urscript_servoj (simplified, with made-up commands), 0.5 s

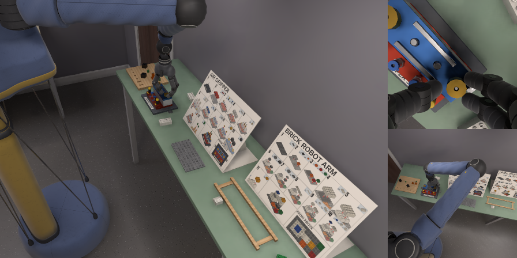R joints 94 47 -123 113 -61 -9 -144, 643 -290 99, 0 0 -100, 46 -89 0, 26, tips 0 -24 176, 15 24 178, -15 24 178. Torso joints 911. Base. Camera -207 -1364 1004, 54 54 -65, 73 -69 4
servoj([1.6486, 0.8174, -2.1462, 1.9785, -1.0685, -0.1516, -2.5093])
rq_move(212)
set_thumb([0.000, -0.024, 0.176])
set_index([0.015, 0.024, 0.178])
set_middle([-0.015, 0.024, 0.178])
set_torso([0.911])
set_base([0.000, 0.000, 0.0000])

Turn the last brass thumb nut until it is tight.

servoj([1.6471, 0.8164, -2.1463, 1.9771, -1.0687, -0.1526, -2.5043])
rq_move(224)
set_thumb([0.000, -0.018, 0.177])
set_index([0.015, 0.023, 0.178])
set_middle([-0.015, 0.023, 0.178])
set_base([0.000, 0.000, 0.0003])
